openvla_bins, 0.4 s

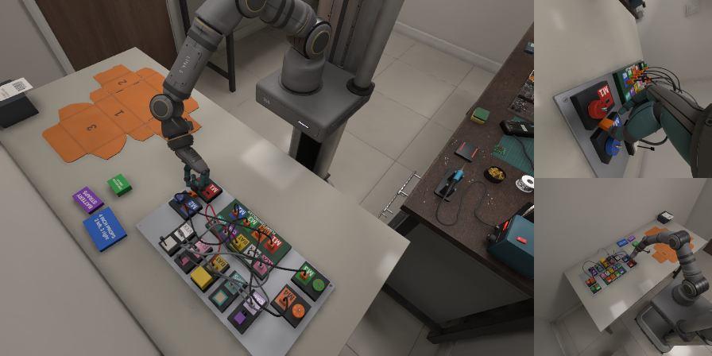R -196 24 758, -27 80 53, 84 46 -28, 15, tips 13 20 104, 13 58 105, 5 37 63. Base. Camera 696, 5 -57 -82

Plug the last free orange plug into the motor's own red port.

126 130 130 129 133 124 46 128 128 128 128 128 128 128 128 128 128 128 128
